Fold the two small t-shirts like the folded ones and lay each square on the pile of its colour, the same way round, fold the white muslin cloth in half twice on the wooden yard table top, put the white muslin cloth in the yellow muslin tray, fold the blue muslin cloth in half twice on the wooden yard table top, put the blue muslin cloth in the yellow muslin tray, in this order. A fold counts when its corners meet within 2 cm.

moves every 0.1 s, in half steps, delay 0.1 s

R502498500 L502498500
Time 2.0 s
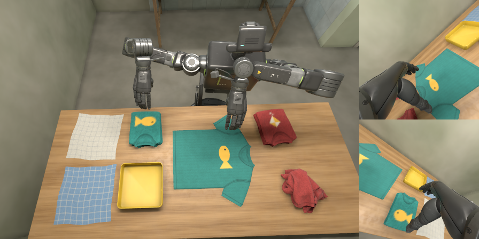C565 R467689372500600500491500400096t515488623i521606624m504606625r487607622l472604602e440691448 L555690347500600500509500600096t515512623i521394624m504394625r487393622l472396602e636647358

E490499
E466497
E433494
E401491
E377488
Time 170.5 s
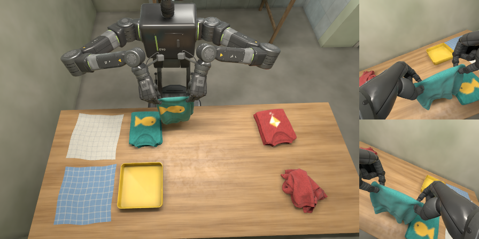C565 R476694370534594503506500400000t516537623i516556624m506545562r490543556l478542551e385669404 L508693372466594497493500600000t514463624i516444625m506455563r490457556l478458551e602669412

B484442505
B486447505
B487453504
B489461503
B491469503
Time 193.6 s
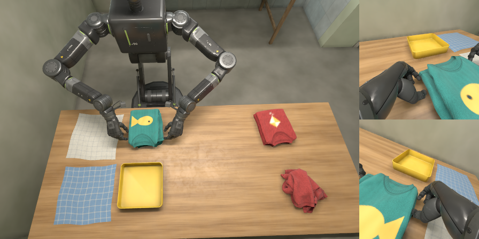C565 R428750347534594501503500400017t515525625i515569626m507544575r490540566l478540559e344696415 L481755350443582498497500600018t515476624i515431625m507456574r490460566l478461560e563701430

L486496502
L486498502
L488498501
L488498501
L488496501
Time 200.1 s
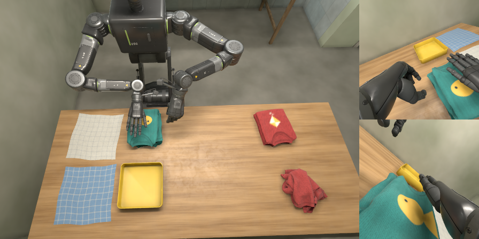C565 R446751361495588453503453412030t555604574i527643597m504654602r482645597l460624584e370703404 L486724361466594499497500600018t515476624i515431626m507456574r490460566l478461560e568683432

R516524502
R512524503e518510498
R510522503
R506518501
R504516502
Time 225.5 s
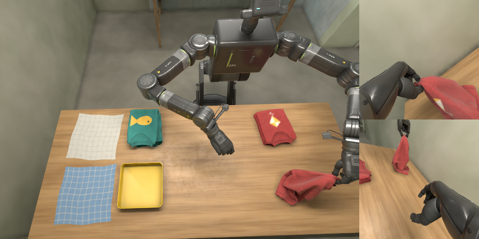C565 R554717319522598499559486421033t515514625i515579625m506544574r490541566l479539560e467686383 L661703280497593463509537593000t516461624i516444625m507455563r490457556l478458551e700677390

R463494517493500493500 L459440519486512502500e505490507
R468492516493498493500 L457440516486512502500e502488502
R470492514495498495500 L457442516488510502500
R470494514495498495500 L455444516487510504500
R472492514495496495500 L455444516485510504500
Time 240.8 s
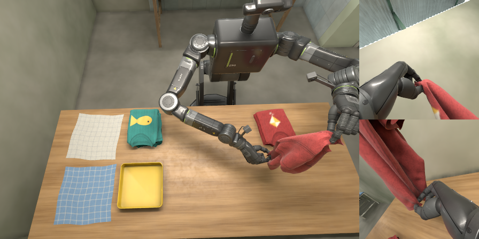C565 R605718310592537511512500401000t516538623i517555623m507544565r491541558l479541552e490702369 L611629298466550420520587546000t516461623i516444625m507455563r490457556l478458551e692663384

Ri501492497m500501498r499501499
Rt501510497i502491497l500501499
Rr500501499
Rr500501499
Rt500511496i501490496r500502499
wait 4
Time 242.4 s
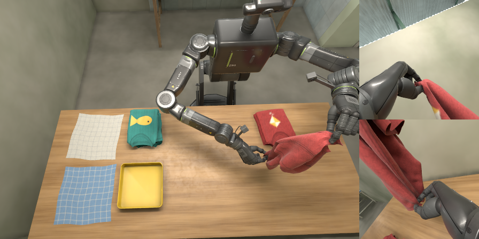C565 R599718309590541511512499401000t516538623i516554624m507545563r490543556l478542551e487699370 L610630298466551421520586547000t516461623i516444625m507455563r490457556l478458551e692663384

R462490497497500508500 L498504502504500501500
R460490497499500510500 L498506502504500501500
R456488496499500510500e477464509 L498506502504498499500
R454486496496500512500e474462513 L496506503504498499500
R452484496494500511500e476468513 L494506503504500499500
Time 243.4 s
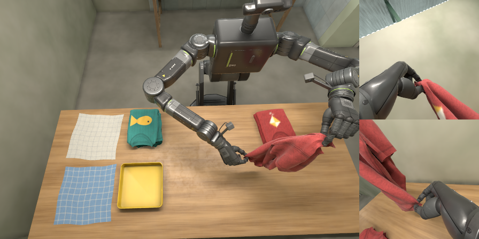C565 R575712306581559507512495401000t516538623i516554624m507545563r490543556l478542551e473685377 L609635298467559426520581555000t516461623i516444625m507455563r490457556l478458551e691662384

R444474495494500515500 L496512501508498499500
R444472495494500515500 L497512504508498501500
R445472493492502517500e484474516 L497512504508498501500
R446468493492502517500 L498514502508500499500
R448466495492502517500 L498514502510500499500
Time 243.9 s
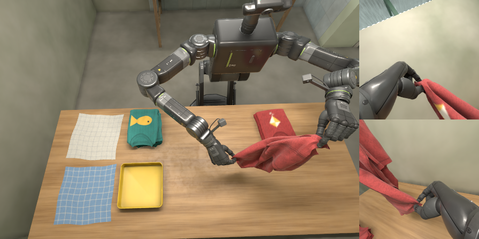C565 R559706303571570502512491401000t516538623i516555624m507545563r490543556l478542551e467680383 L608639298468564430520577561000t516461623i516444625m507455563r490457556l478458551e690662383

R450464495492502517500 L498514502510498501500
R450460495491504519500 L498516502510498501500
R452456496490504517500 L498518502508498501500
R454454496490504517500 L498516500508498501500
R458452496490506517500 L498516502510498501500
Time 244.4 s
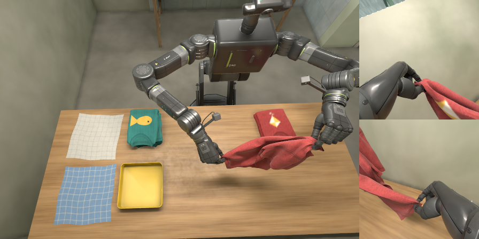C565 R545697301559580494511485402000t516538623i516555624m507545563r490543556l478542551e463674387 L607644298469569435519571567000t516461623i516444625m507455563r490457556l478458551e689662382

R460452497490506517500 L498516502510498501500
R462452497490506515500 L500516502508498503500
R466454497490506515500e497476510 L500516502508498503500e502498502
R470454498490506513500e496474512 L500514502508498503500
R472454498492506513500 L500512502508500503500
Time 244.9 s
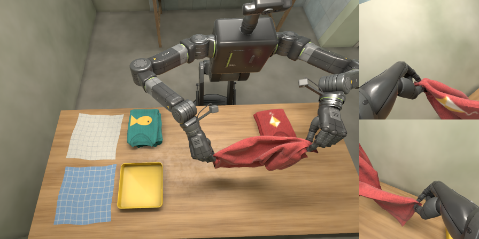C565 R534685300546587483508477403000t516538623i516555624m507545563r490543556l478542551e461669391 L606649298468574440516566573000t516461623i516444625m507455563r490457556l478458551e688662382

R474458499492506513500 L500514502508500501500
R478458499492506511500 L500512500508498501500
R480460499492506511500 L500512502506498503500
R480462499492506511500 L500512502506498503500
R482462500492506511500 L502510502506498503500
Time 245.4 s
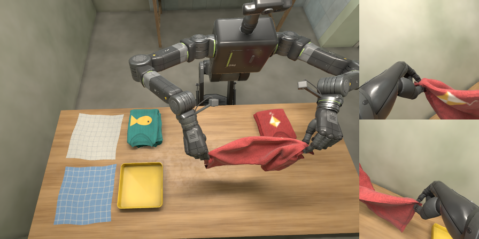C565 R527675298536590475505471404000t516538623i516555624m507545563r490543556l478542551e461664392 L606653298467577445514561578000t516461623i516444625m507455563r490457556l478458551e688662381

R484464500493506509500 L500508502506498503500
R486466500493506509500 L500508502506498503500
R488468500493506507500 L500508502
R492478501 L502504502502500500500
L501500504
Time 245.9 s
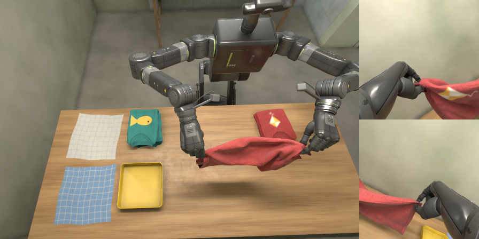C565 R522667298527591468503466406000t516538623i516555624m507545563r490543556l478542551e462661393 L605656298467579448512558581000t515461623i516444625m507455563r490457556l478458551e687663380

R502496502500500502500
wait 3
R501498504
hold
L502498502
hold
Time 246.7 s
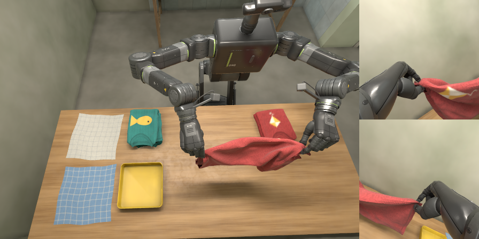C565 R522666298527591468503466406000t516538623i516555624m507545563r490543556l478542551e462661393 L605656298467579448512558581000t515461623i516444625m507455563r490457556l478458551e687663380

hold
B498495500
B492485500
B485471500
B480459499
B476451499
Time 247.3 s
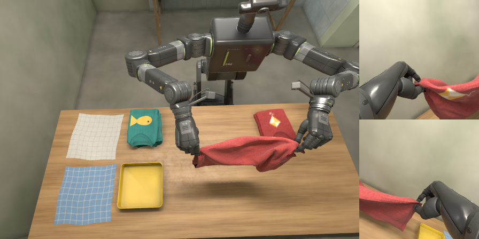C565 R516666301526591468503466406000t516538623i516555624m507545563r490543556l478542551e455661396 L599657301466579449511558581000t515461623i516444625m507455563r490457556l478458551e681663383

B474448499
B475450499
B478455499
B482463500
B488476500
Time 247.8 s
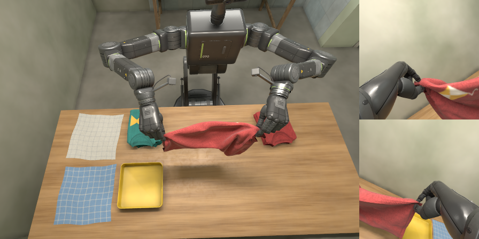C565 R485666314527591467502465406000t516538623i516555624m507545563r490543556l478542551e428661408 L569656314467579449512558581000t515461623i516444625m507455563r490457556l478458551e654663395

B495490500
hold
hold
hold
hold
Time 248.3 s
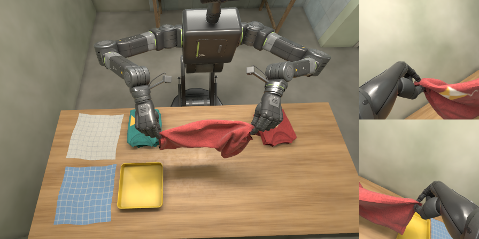C565 R484666315526591468503466406000t516538623i516555624m507545563r490543556l478542551e422660411 L567657315466579449512558581000t515461623i516444625m507455563r490457556l478458551e648664398

hold
hold
hold
hold
hold
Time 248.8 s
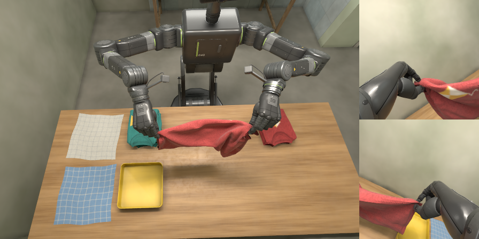C565 R482666316527591467503466406000t516538623i516555624m507545563r490543556l478542551e422661411 L565656316467579448512558581000t515461623i516444625m507455563r490457556l478458551e648663398

hold
E499502
E496519
E490546
E484572
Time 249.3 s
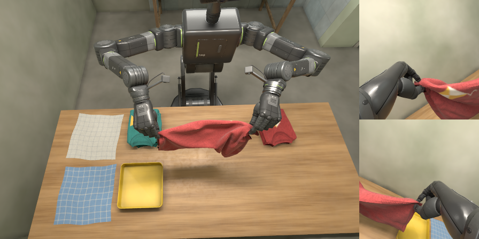C565 R482666316527591467503466406000t516538623i516555624m507545563r490543556l478542551e422661411 L565656316467579449512558581000t515461623i516444625m507455563r490457556l478458551e648663398

E482583
E484571
hold
hold
hold
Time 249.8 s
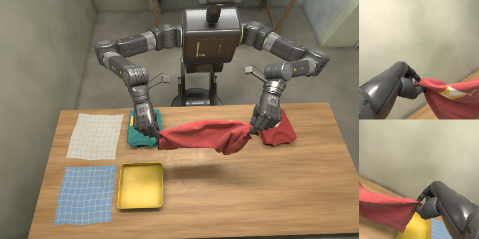C565 R482666316527591467503466406000t516538623i516555624m507545563r490543556l478542551e422661411 L565656316467579449512558581000t515461623i516444625m507455563r490457556l478458551e648663398

hold
hold
hold
hold
hold
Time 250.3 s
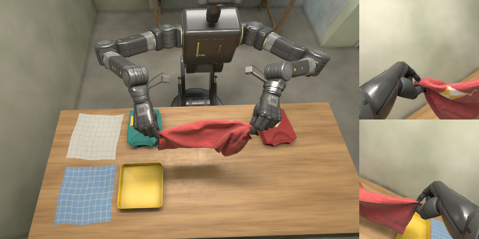C565 R482666316527591467503466406000t516538623i516555624m507545563r490543556l478542551e422661411 L565656316467579449512558581000t515461623i516444625m507455563r490457556l478458551e648663398

R504500508502500500500 L506502510502500500500
R507504516 L507506516506498498500
R509508520504500500500 L511510520508496498500
R509510522506500502500 L513512525508496498500
R511512526506500502500 L515518531510496498500i502512496
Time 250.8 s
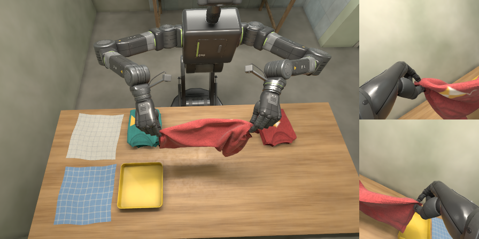C565 R483668319526592470503468405000t516538623i516555624m507545563r490543556l478542551e421661412 L567658319468581451511554583000t515461624i516444625m507455563r490457556l478458551e649663399

R515514533508500502500 L517522535514496499500
R518518539510500500500 L520526541516496497500
R520522545510500500500 L524528545518494497500t501488496
R522526549512500502500 L526532551520494497500
R522528551512500502500 L528536555522494497500
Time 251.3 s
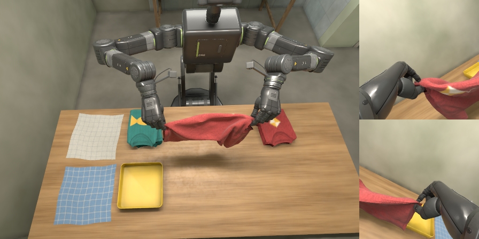C565 R487674328525594477503475403000t516538623i516555624m507545563r490543556l478542551e420662414 L572666329472588461508542590000t515462624i516445625m507455563r490457556l478458551e653664403

R524530553514500503500 L530538557524492497500i502512495e523496525
R524530555514500503500 L530540557524492495500t501487495
R524530555514500503500 L530540557524494495500
R522530553514500503500 L530540555524494497500
R522528549514500503500 L526536551522494499500
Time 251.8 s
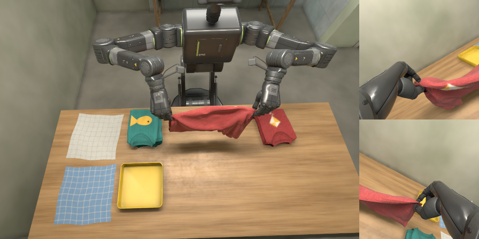C565 R493682342523597488503487401000t516538623i516555624m507545563r490543556l478542551e419662415 L580677344477595479503522597000t515462624i516445624m507455563r490457556l478458551e659664409

R520524547512500502500e500496502 L524532547520494499500
R518520541510498502500e502492502 L522528543518494499500
R515516535508498502500 L519522537516496499500
R511514528508500502500 L515518531512496498500
R509512524506500500500 L511516524510498498500
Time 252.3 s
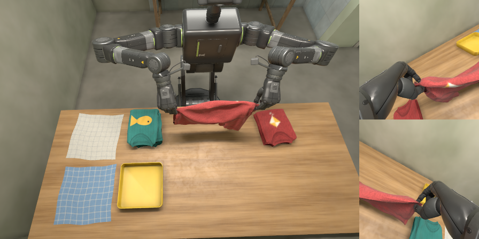C565 R498689353521598497504496400000t516538623i516555624m507545563r490543556l478542551e419661416 L586685356479597494498506600000t515462624i516446624m507455563r490457556l478458551e664666414

R509510518506500500500 L509514520510498498500
R507508516 L509510516508498498500
L506504510i502511496
L502500506502500500500
R500498502
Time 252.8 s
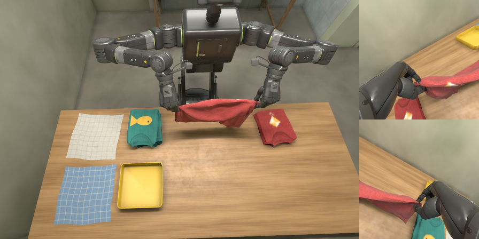C565 R500691357521598501503500400000t516538623i516555624m507545563r490543556l478542551e419661416 L588689360480598499497500600000t515462624i516446624m507455563r490457556l478458551e665667416

hold
hold
hold
hold
hold
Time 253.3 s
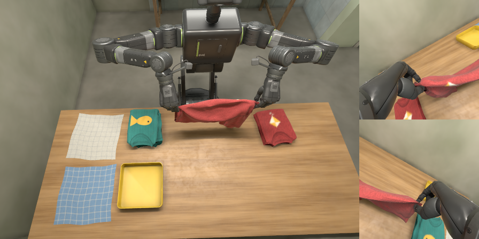C565 R500691357521598501503500400000t516538623i516555624m507545563r490543556l478542551e419661416 L588688360480598500497500600000t515462624i517446625m507455563r490457556l478458551e665667416

hold
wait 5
R497504516500500502500 L503508514e508498512
R493510528 L505518528500500498500
R493514532500500504500 L507522532498500496500
R493514528 L507522528500500496500
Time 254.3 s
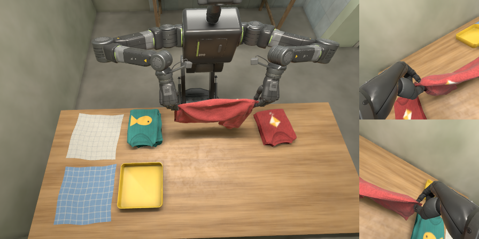C565 R499693360520598500503500400000t516538623i516555624m507545563r490543556l478542551e418662417 L588691363481598499497500600000t515462624i517446625m507455563r490457556l478458551e667667418

R495514520 L507520520
R495514514500500502500 L505520514500500498500
R496516508 L504520508
R498514502502500502500 L502518502
R500514492 L500516492504500500500
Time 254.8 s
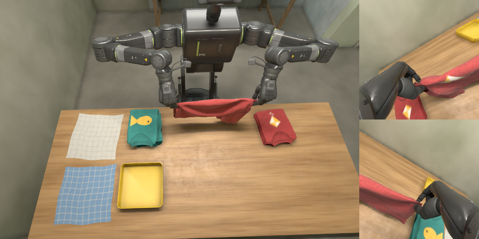C565 R497697364518598500503500400000t516538623i516555624m507545563r490543556l478542551e416664420 L590697367483598499496500600000t515462624i517445625m507455563r490457556l478458551e669670421

R501514480504500500500 L501516482506500500500
R501514470506500500500 L501514470506500500500
R502514462508500500500 L502514460506500500500
R502514456508500500500 L502514456508500500500
R502516456508500500500 L502516456508500500500
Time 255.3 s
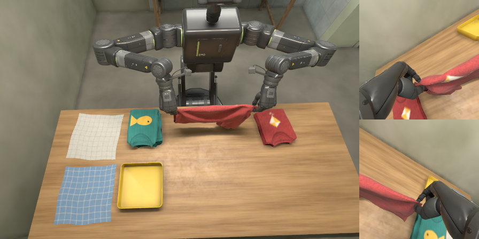C565 R498701357517598506503505400000t516538623i516555624m507545563r490543556l478542551e418665416 L590701360482598504497495600000t515462624i517446625m507455563r490457556l478458551e667671418

R502518460508500500500 L504518458508500500500
R501520464506500500500e515496481 L504520462506500500500
R501522464504500500500e515498481 L501520464504500500500e487502481
R501520464504500500500 L501522466504500500500
R501524464506500500500 L501522466504500500500
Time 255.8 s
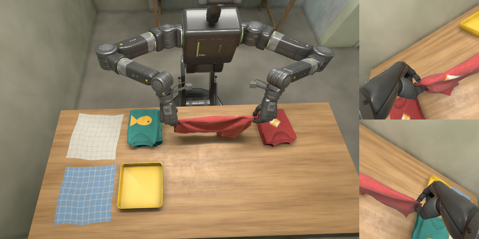C565 R498707346517598512504512401000t516538623i516555624m507545563r490543556l478542551e422665409 L591707349482598511497488599000t515462624i517446625m507455563r490457556l478458551e664673412

R502526462506500500500 L501526464506500500500
R501528464504500500500 L502526462504500500500
R501528464502500500500 L501528464504500500500
R501528464502500500500 L501530464
R501528464 L501530464502500500500
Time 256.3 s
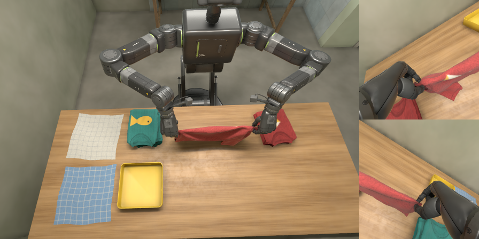C565 R498715336517597517504517401000t516538623i516555624m507545563r490543556l478542551e427667403 L591715339482597516497483599000t515462624i517446625m507455563r490457556l478458551e660676407

R501530466500502500500 L503530464
R501532466 L501530466
R501532466 L501532468498498500500
R501532466 L501534468
R501532468e519510483 L503534466e485510485
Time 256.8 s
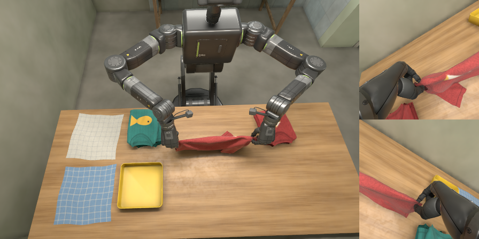C565 R499724326517597518503518402000t516538623i516555624m507545563r490543556l478542551e432671398 L591724330482597517496483598000t515462624i517446625m507455563r490457556l478458551e655680402

R501534468498500500500e521510481 L501534468498500500500
R501534468 L501534470
R501536470496500500500 L501536470498500500500
R501534470 L501532468496500500500
R501532470 L501532470496500500500
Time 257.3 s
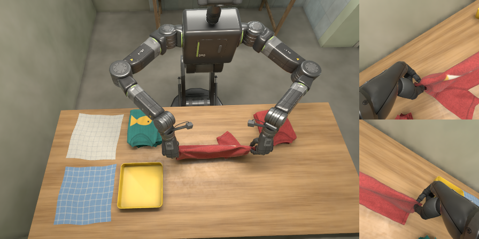C565 R499733317517597516503516401000t516538623i516555624m507545563r490543556l478542551e436675393 L592733320482597516497483599000t515462624i517446625m507455563r490457556l478458551e651684399

R501532472498500500500 L501532472
R501530472496500500500 L501530472496500500500
R501528474 L501530474
R501528474496500500500 L503528472496500500500
R501528474496500500500 L501528474
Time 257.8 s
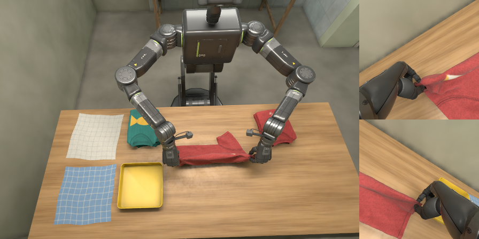C565 R499742309517597515504515401000t516538623i516555624m507545563r490543556l478542551e441680389 L592742312483598514497486599000t515462624i517446625m507455563r490457556l478458551e647688395

R501526474496500500500 L501526476496500500500
R501524476494500500500 L501524476494500500500
R501524476494500500500 L503524476494498500500
R501524478494500500500 L501522478494498500500e482508489
R501522478494502500500e520510491 L501522478494500500500
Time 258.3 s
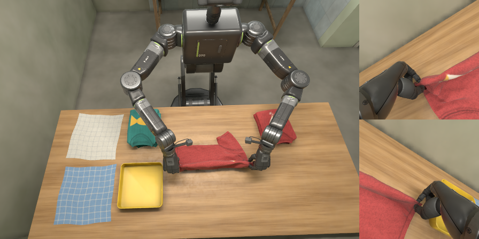C565 R500750302517598511504511401000t516538623i516555624m507545563r490543556l478542551e446685386 L592750305482598510496489599000t515462624i517446625m507455563r490457556l478458551e642693393

R501520480494502500500 L501520480494500500500
R503518480494500500500 L501520480494500500500
R501520480494500500500 L501520480494500500500
R501518480494500500500 L501518480494500500500
R499516480494500500500 L501516480494500500500
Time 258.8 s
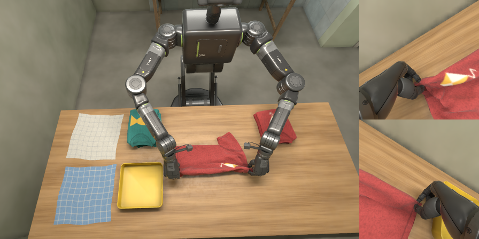C565 R500756296517598506503506400000t516538623i516555624m507545563r490543556l478542551e451689384 L592756299483598505497494600000t515462624i517445625m507455563r490457556l478458551e637695391

R501516480494500500500 L501516480492500500500
R503516480492500500500 L501514480492500500500
R503512482492500500500 L503514482494500500500
R500508490 L500508490496500500500
hold
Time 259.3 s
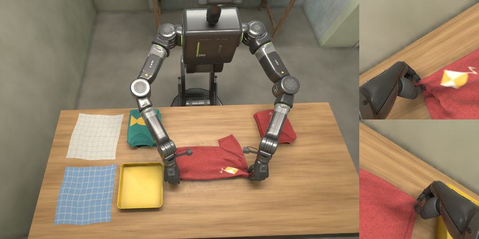C565 R500760290517598501504500400000t516538623i516555624m507545563r490543556l478542551e456693383 L593761293483598500497499600000t515462624i517445625m507455563r490457556l478458551e633698389

hold
hold
hold
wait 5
Rt500510497i501491497 L500498500
R500496500t500508498i501493498 Lt501490497i501509497m500500501r500501501l500500501
